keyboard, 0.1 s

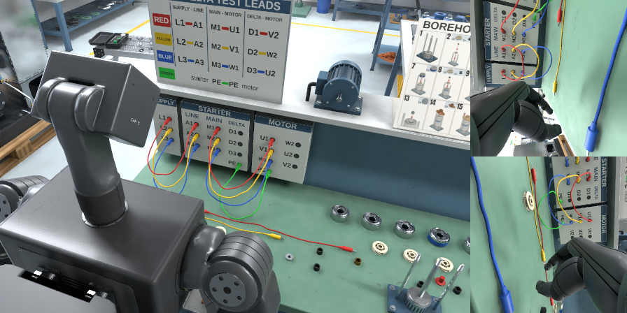R 60 834 622, 64 76 12, 3 -18 98, 11, tips 12 23 104, 13 57 105, 5 36 62, -8 34 55, -17 32 50. L -356 835 773, -44 76 48, -61 14 -78, 11, tips 13 -23 105, 13 -56 106, 5 -37 62, -8 -34 56, -18 -33 50. Base. Camera 889, 1 61 79, 100 -2 0

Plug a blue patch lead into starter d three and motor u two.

R> a1 f2 s6 k1 e4 L> a2 f2 s6 k1 q3
